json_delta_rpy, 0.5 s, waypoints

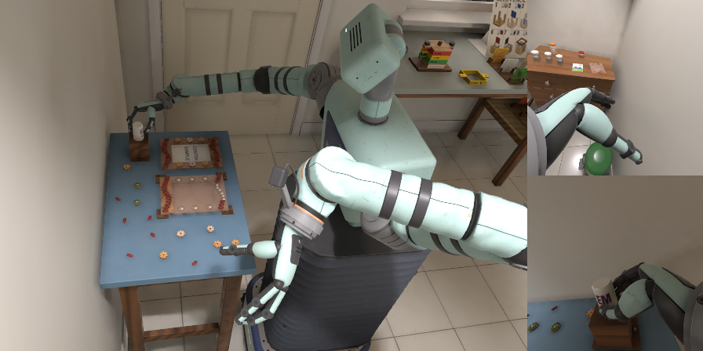R 598 -390 93, 25 81 -52, 97 -25 7, 29, tips 13 18 105, 17 61 105, 4 58 106. L 425 411 479, 83 -2 -55, 16 -95 28, 81, tips 13 10 103, 18 -89 104, 3 -89 105. Base. Camera 512 722 1023, -22 -67 -71, -98 17 13

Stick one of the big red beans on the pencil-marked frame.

{"right": {"position": {"x": 0.0, "y": -0.2, "z": -0.7}, "rotation": {"roll": 0.3, "pitch": -0.7, "yaw": 0.0}, "grip": 0.63, "thumb": {"thumb_x": -0.1, "thumb_y": -10.5, "thumb_z": -0.6}, "index": {"index_x": 1.0, "index_y": 9.2, "index_z": 0.1}, "middle": {"middle_x": 0.0, "middle_y": 13.0, "middle_z": -1.0}}, "left": {"position": {"x": -0.5, "y": 0.3, "z": 0.1}, "rotation": {"roll": 0.0, "pitch": -0.1, "yaw": -0.2}}, "base": {"forward": 0.2, "left": 0.7, "turn_left": 0.0}}
